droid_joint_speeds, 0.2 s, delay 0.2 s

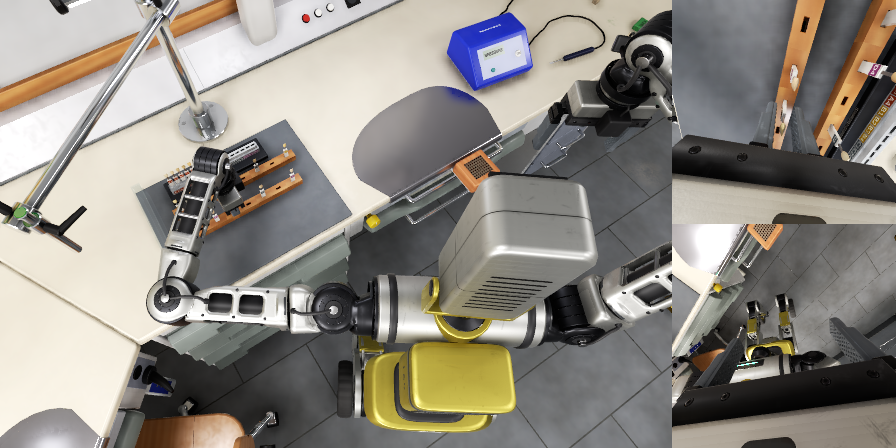R joints 169 28 -124 80 -27 115 -134, 295 -172 427, 0 0 -100, 0 -100 0, 110. L joints 109 94 -102 104 -90 97 -46, 335 489 52, 0 0 -100, 83 56 0, 20. Torso joints 353. Base. Camera -135 212 1033, 40 1 -92, 3 -100 0

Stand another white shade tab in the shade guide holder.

[0.00, 0.00, 0.00, 0.00, 0.00, 0.00, 0.00, 0.00, 0.00, 0.00, 0.00, 0.00, 0.00, 0.00, 0.00, 1.00, 0.000, 0.000, 0.000, 0.00]
